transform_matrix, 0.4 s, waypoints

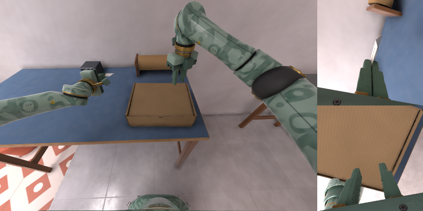R 575 -88 1009, 1 2 -100, 50 -87 -1, 31. L 656 290 980, 97 -3 -24, -24 -1 -97, 0. Base. Head 0 49. Camera 178 0 1291, 66 0 -75, 0 -100 0
right matrix: 0.868 0.496 0.006 0.575 0.496 -0.868 0.016 -0.088 0.013 -0.011 -1.000 1.009; gripper: 0.031
left matrix: -0.022 -0.244 0.970 0.656 -1.000 -0.013 -0.026 0.290 0.019 -0.970 -0.243 0.980; gripper: 0.000
base: 0.000 0.000 0.000
head: 0.001 0.851

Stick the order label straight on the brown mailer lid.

right matrix: 0.756 0.654 0.008 0.581 0.654 -0.756 0.014 -0.087 0.016 -0.005 -1.000 1.003
left matrix: -0.013 -0.249 0.968 0.629 -1.000 -0.015 -0.018 0.235 0.019 -0.968 -0.248 0.982
